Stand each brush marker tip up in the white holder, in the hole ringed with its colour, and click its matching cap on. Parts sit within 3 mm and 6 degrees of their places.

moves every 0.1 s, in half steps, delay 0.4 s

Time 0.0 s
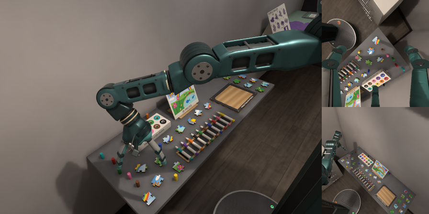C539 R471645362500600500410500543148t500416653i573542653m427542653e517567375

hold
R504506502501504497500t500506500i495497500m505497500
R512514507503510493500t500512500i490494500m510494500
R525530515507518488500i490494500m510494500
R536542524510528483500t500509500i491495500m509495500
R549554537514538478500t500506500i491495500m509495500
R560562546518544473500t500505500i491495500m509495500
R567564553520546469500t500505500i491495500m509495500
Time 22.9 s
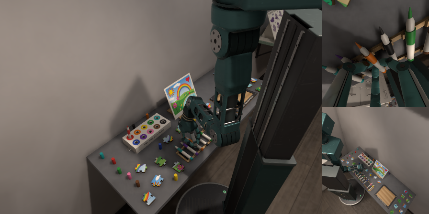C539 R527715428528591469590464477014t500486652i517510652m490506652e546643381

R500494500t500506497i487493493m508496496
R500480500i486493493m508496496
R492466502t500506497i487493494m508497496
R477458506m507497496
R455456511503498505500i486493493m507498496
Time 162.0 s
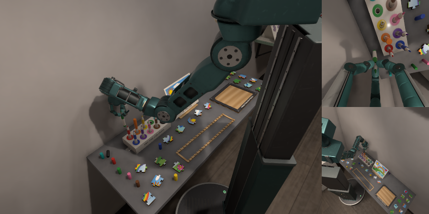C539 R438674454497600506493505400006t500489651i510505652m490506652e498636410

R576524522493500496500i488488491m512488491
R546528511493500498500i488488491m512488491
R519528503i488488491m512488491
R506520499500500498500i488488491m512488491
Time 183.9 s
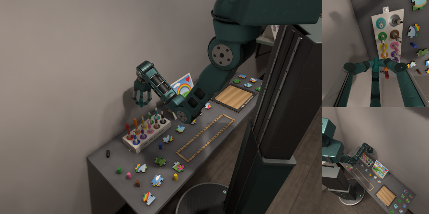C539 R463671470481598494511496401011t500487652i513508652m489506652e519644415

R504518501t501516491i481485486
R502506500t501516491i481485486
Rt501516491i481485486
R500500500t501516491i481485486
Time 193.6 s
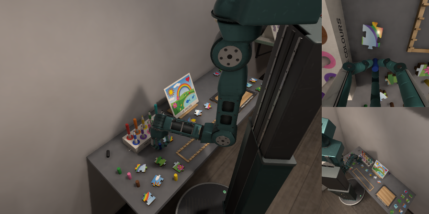C539 R482713427500600500528500404013t500485652i512507653m487508653e549651389

hold
R500486500i483490489
R498470500
R494450500
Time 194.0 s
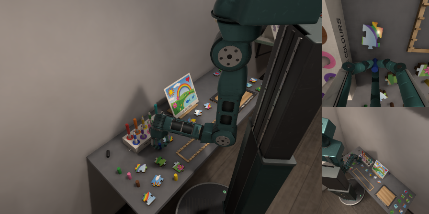C539 R482713427500600500528500404011t500486651i511506651m488507652e549651389

R486436501
R468422504
R450414504500500500500
R432414507500500502500
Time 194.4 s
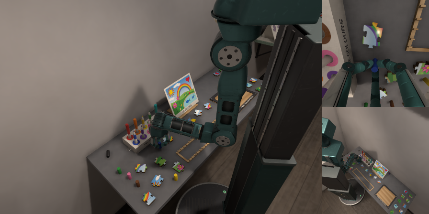C539 R481709427500600500528500404011t500486651i511506651m488507652e548651389

R422420509
R418426510498500500500
R419432508
R426446508
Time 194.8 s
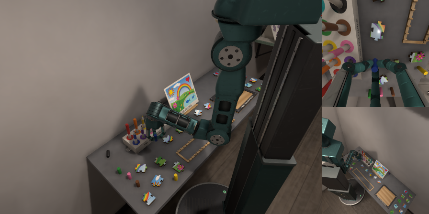C539 R474692428499600500528500404011t500486651i511506651m488507652e538651392

R438464507500500502500
R460492504
R484516502
R498518500
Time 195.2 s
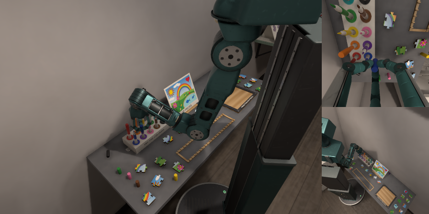C539 R457677430499600499528500404011t500486651i511506651m488507652e518647397

hold
hold
hold
hold
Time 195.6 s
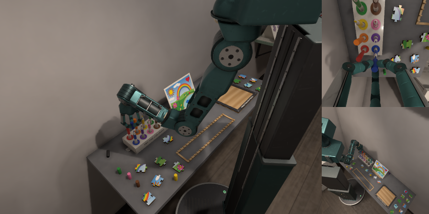C539 R450677431498600500528500404011t500486651i511506651m488507652e514646398

R501508498499500504500t500520488i476486483m526484481
R503516497500500506500t500522487i475485481m527483479
R504520499m527483479
R502522500m527483479
R500524500m527483479
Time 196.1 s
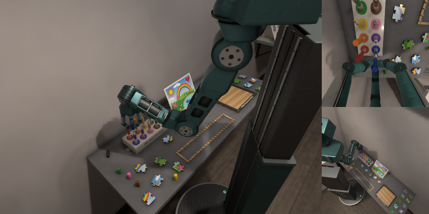C539 R450677431497600500528500404011t500486651i511506651m488507652e515646398

R500524498m527483479
R500524500m527483479
R500524500m527482479
R500522500m527482479
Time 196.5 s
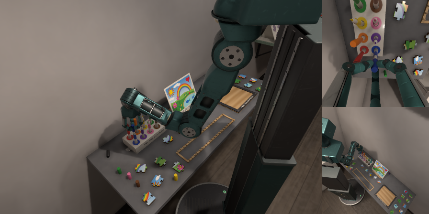C539 R450681430495600499528501404010t500486651i510506651m488507652e518647397

R500520500m527482479
Rm527482479
Ri476486483m527482479
R502504500m527482479
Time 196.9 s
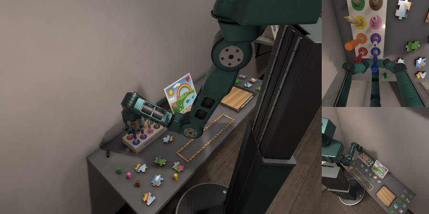C539 R450686430495600499528501404010t500486651i510506651m488507652e519648397

R502496500m527482479
R500492500m527482478
R500492500i476486482m527482478
Rm527482478
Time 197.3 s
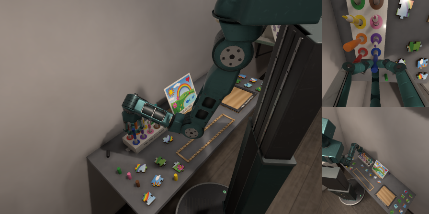C539 R450687430494600500528501404010t500486651i510506651m488507652e519648397

R502496500m527482478
Rm527482478
Rm527482478
Rm527482478
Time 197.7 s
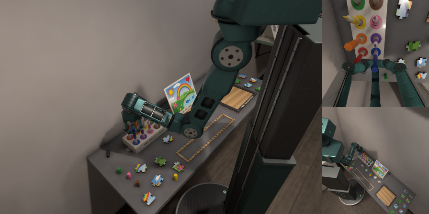C539 R450686430495600499528501404010t500486651i510506651m488507652e519648397

Rm527482478
Rt499522486m527481478
Rm527481478
Rm527481478
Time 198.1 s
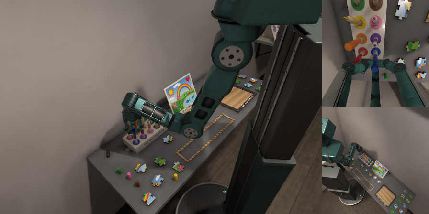C539 R450685430495600499528501404010t500486651i510506651m488507652e519648397

Rm527481478
R500504500m527481478
R500506500t499519489i479487486m523483482
R500506500t500508496i491494495m511492494
Rt500499500i500500501m500500501
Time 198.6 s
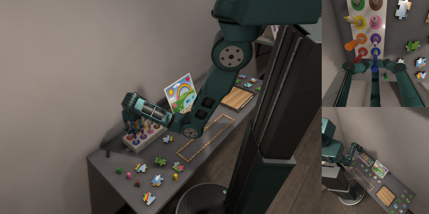C539 R450685430495600499528501404010t500486651i510506651m488507652e519648397

Rt500499500i501500500m499501500
Rt500499499i501501499m499501499
Rt500499500i502501499m499501499
Rt500498499i502501499m498501499
